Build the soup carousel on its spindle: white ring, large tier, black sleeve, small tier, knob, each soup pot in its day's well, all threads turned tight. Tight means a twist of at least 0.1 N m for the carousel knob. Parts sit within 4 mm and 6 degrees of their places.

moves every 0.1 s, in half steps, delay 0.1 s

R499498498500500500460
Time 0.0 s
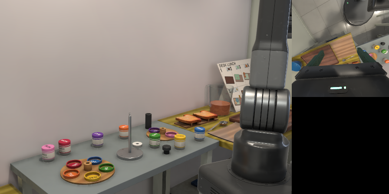C514 R631534560500600500410500456110e588448483

R499498498500472500460
R499500498500426500460
R499500498500396500500
R499498498500388500460
R497498499500388500475
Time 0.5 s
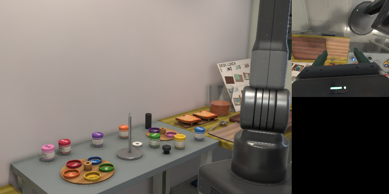C514 R631534560500600500447500415076e588448483

R497498499500388500500
R499500498500388500500
R499500498500388500500
R498498497501386502500
R498498497501386502500
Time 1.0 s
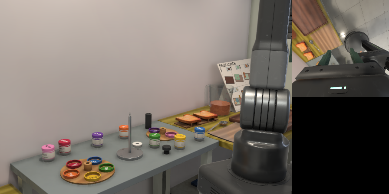C514 R631534560500600499546499411061e588448483

R487500492502414499500
R468504485503456498500
R441508476505482497500
R418512470507488496500
R404514467508486494500
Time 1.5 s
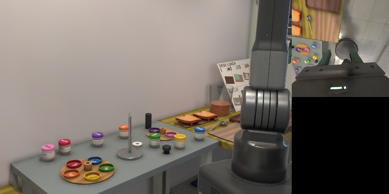C514 R622536556501600502585500448061e585446478

R400518468509482496500
R398520469511480495500
R396520473511478495500
R395520476512478497500
R395522476513476498500
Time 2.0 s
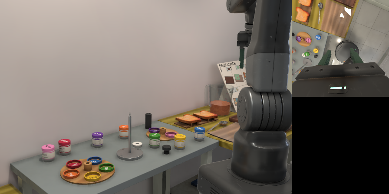C514 R595541549506599512593499464061e580445459

R395520476515474497500
R395520476515474497500
R395520476516472499500
R396518473516470499500
R395516469517470501500
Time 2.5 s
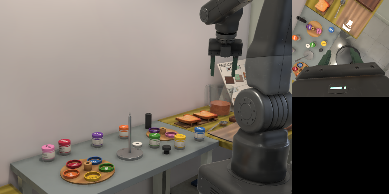C514 R567546542504596527599499488061e585445449

R396516466517468501500
R395514461518468502500
R396510459517468503500
R399508452518468505500
R401506448518466505500
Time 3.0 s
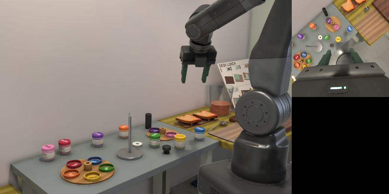C514 R537550530492590544598499520061e594446450

R404502441517466508500
R406500437515466509500
R408500434515468509500
R409498431515468509500
R409498431513468508500
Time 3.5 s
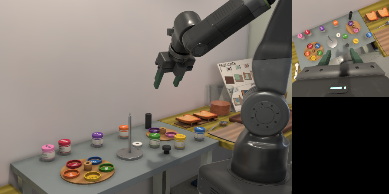C514 R515550515474582552589499545061e595446455

R411498434511472509500
R421500446508476509500
R437502463507482507500
R461502480503490505500
R481500493501496502500
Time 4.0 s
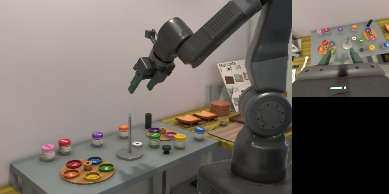C514 R496551500458575552577500563061e586445459

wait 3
R501500502
hold
R502500503
hold
hold
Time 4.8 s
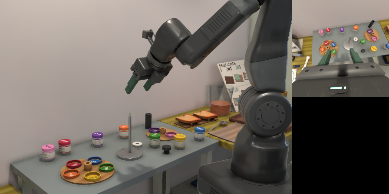C514 R494551500457574551577500564061e584445459

R501500504500500500490
R498506518500508500500
R492514534500516500500
R485520550500526500500
R483524562500534500500
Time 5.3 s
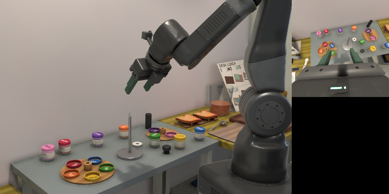C514 R494552504460574554580500559061e580445460

R484524566501538502500
R483524564501538502500
R485522560502538499500
R485522558502538499500
R486524555501538502500
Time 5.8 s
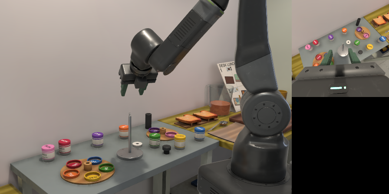C514 R489558520480574564596500530051e558447464

R488524554501540502500
R489524553503540501500
R490524550502538499500
R491526549502538499500
R491526549503538501500
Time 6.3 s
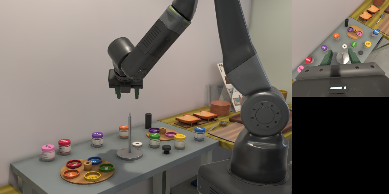C514 R485565535504574567600500494051e538454472

R492528546503538501500
R494530545500538500500
R494534545500538500500
R495536544502540499500
R496540541502538499500
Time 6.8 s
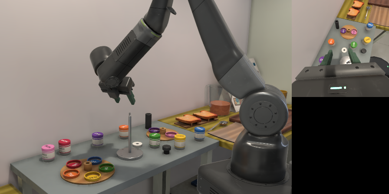C514 R483574548528573562591500459051e521465481

R499544539503538501500
R504550536503538501500
R508556531502538499500
R513562523502538499500
R520566513502538499500
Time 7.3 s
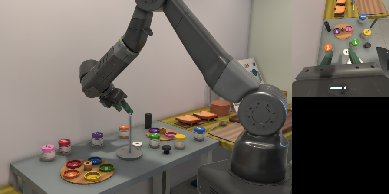C514 R482587558549572549571500429051e507480492

R529570500502538499500
R534570490502536499500
R532558486502528499500
R524542486500520500500
R516522492
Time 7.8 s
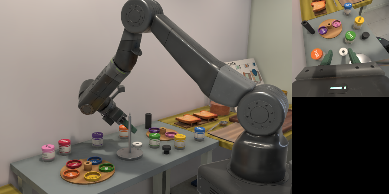C514 R489605558564570531544500410051e499495501

hold
R502500499500500500500
R502498499
R503500501
R508514502
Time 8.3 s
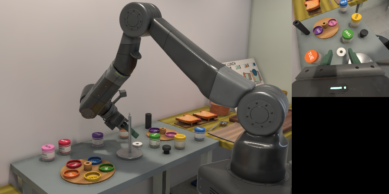C514 R491608557565570528540500408051e498497502

R514528503
R517536503
R518536505
R517532503
R513526501
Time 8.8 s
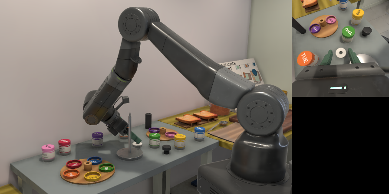C514 R493615558565570528540500408051e496501504

R507512500
R504504499498502501500
hold
R503498501500500500500
hold
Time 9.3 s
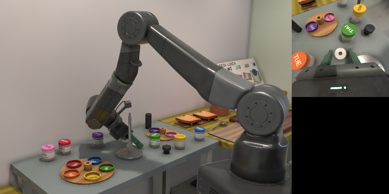C514 R495619558565571527539500408051e496503506

R502498499
hold
hold
R503498498
R502498496
hold
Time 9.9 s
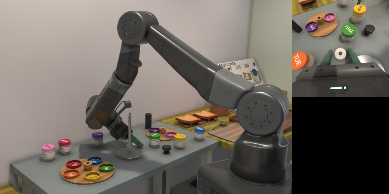C514 R495619558565571528539500408051e496503506

hold
hold
R503498501500500500481
hold
hold
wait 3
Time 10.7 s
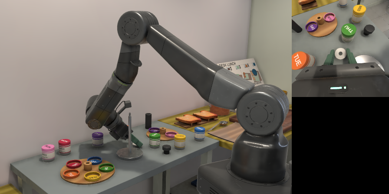C514 R495619558565571528539500408037e496503505

hold
R502498499501500502494
R502488499
R502468499500498500500
R497446502500494500500
R489430509500490500500
R481416515500484500500
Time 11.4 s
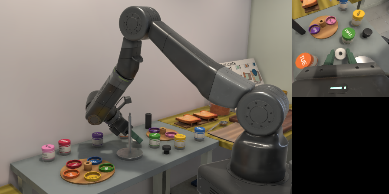C514 R495613558564571529541500409037e498498504

R473404518500478500500
R467396515500472500500
R465392509500466500500
R465394497500462500500
R470402484500462500500
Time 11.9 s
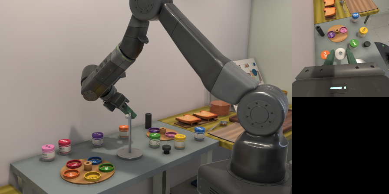C514 R487588562556571542560500420037e506483497

R478416467500462500500
R487432451500460500500
R495450438501460502500
R502468431501460502500
R508484428500462500500
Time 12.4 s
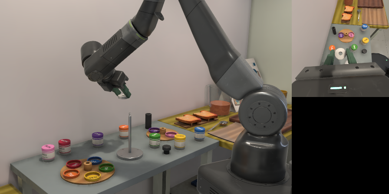C514 R481567552537571560585500447037e519466482

R512496427500462500500
R517506429500460500500
R521514431498460501500
R522520435498464501500
R522528442500466500500
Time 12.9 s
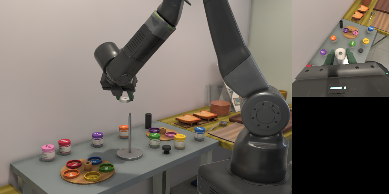C514 R484567533513571570598500482037e532457471

R518530459499472498500
R513528484497480499500
R509520499498488501500
hold
hold
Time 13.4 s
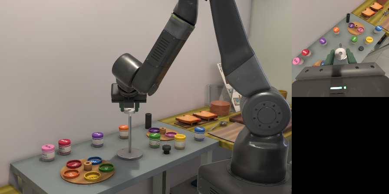C514 R488574524497571570600500504037e535455469

hold
R499500517
R500502533
R500502543
R499500542
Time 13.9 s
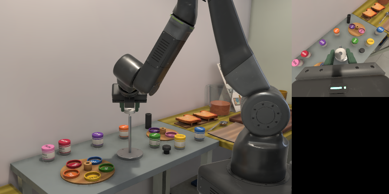C514 R487574529497571570600500505037e534456471

R499504539502500499500
R502508532
R502512521
R501518509
R501528504
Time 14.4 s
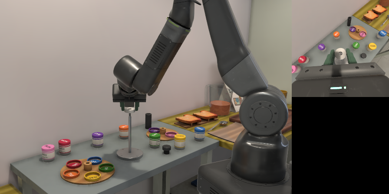C514 R487577537497571571600500505037e532458477

R501536502
R503546501
R502556499
R501572502
R503580501
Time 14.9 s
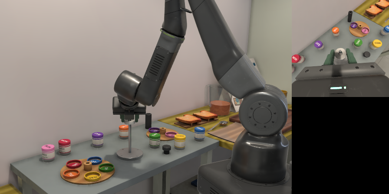C514 R487591537497570571600499504037e520466484

R503586501
R502586499
R502574499
R502558499
R502542499
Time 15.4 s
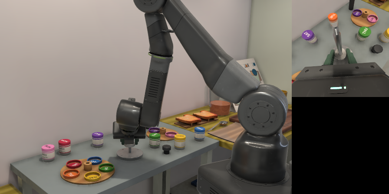C514 R487611537497570571600499504037e508480492

R502530499
R503514501
hold
hold
R502500499498500501514
hold
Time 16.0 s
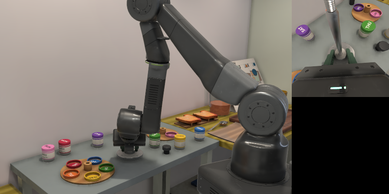C514 R487616537497570571600500504037e503486495

hold
hold
hold
R503500501
R503492493500498500500
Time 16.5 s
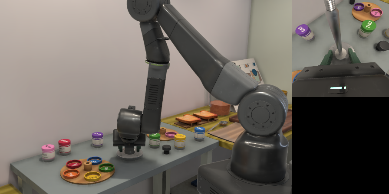C514 R487616537497571571600500505051e503486495

R502480482
R497464466500492500500
R487452451500480500500
R476448442500472500500
R465454437500466500500
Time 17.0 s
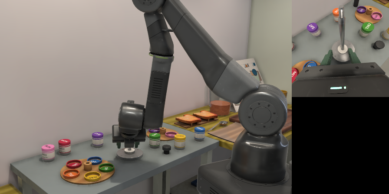C514 R485609529490571570599500515051e507479489

R454464434500464500500
R445476435500464500500
R439488437498464501500
R435498438498464501500
R433512441500466500500
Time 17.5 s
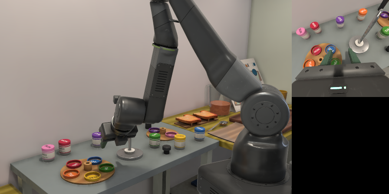C514 R470602512468571563589500546051e511472479

R430526445500468500500
R441534458498472501500
R457534475499480503500
R477524491499488503500
R492510498
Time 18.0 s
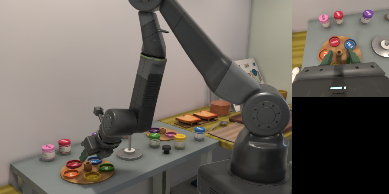C514 R455609501454571554575500566051e503479476

R500500500
R502498499500500500500
hold
hold
R499512506500500500486
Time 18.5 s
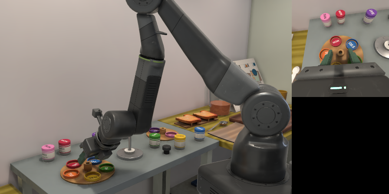C514 R454610501453571553575500567051e502480477

R496524508
R496528508
R496520505
R498510504
hold
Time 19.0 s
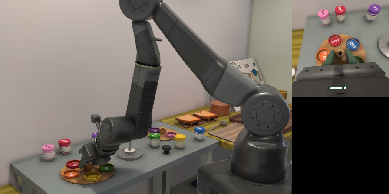C514 R453615502453571553575500567037e499485479

hold
hold
hold
R502500499
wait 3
R503498501500502500480
hold
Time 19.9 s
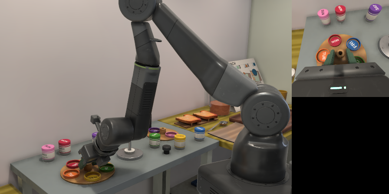C514 R453616502453571553575500567037e498485480

R502498499500500500500
hold
hold
hold
R503488501
R503468501
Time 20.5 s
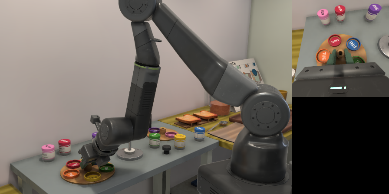C514 R453616502453571553575500566026e498485479

R507440500500504500500
R513414501500508500500
R521398506500514500500
R530392513501518502500
R539392522501520502500
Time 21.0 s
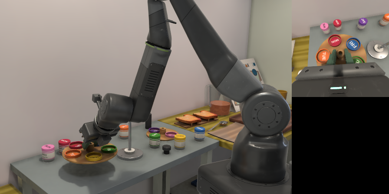C514 R456596503458571556580500561026e510471474

R548396536503524501500
R555406547502530499500
R563420559500534500500
R569438572500538500500
R573456581502540499500
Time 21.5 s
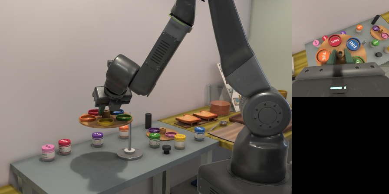C514 R470572515472571565592500539026e533456467

R570478583502538499500
R565498584502538499500
R554510570502532499500
R536518548503522501500
R520516527501512502500
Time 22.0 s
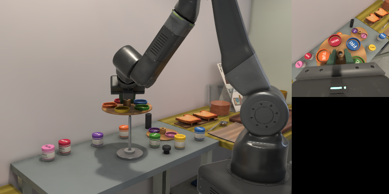C514 R485569535495571570600500508026e538454473

R510508512500506500500
hold
hold
R502510499
R501522497
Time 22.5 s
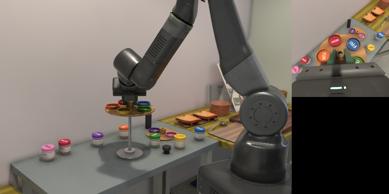C514 R487571537497571570600500504026e536455475

R502528499
R502530499
R503536501501498502500
R503544501
R502560499500500500500
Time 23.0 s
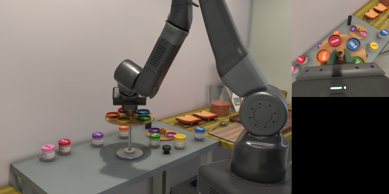C514 R487580537496570571600500505026e530459478

R502576499
R502584499
R503584498
R503574498
R502560499
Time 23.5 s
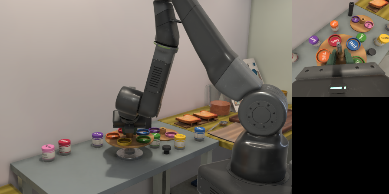C514 R487601537497570571600500505026e514472488

R502544499
R503530498
R503514498
hold
hold
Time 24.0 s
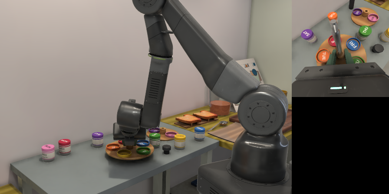C514 R487610537497570571600500505026e507480493

R502500499500500500515
hold
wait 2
R503500501
hold
R503496498
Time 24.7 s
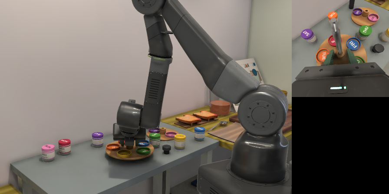C514 R487611537497570571600500505041e507481493

R503486486
R504474473
R512466463
R522464461498500501500
R534466468
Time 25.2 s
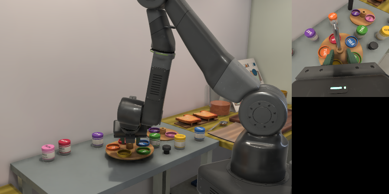C514 R488605531497570571600500505041e509477488

R546470479
R552472502500498500500
R551472526
R549470556497500499500
R543468579497500499500
